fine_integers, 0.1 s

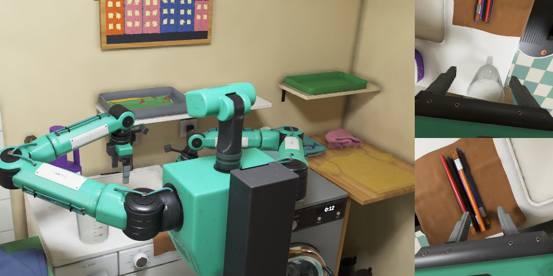R 544 -89 70, 3 34 -94, 98 -21 -4, 51. L 467 170 225, 10 0 -100, -100 1 -10, 101. Base. Camera -1005 691 991, 80 -47 -38, -49 -87 5
54364,-8894,6965,-22464,-17929,-3458,5120,46695,17049,22530,-21591,21852,-1045,10118,0,0,0

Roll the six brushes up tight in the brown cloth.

56272,-11036,7784,-24018,-17351,-2354,5520,46689,17063,22502,-21596,21856,-1048,10118,0,10,4
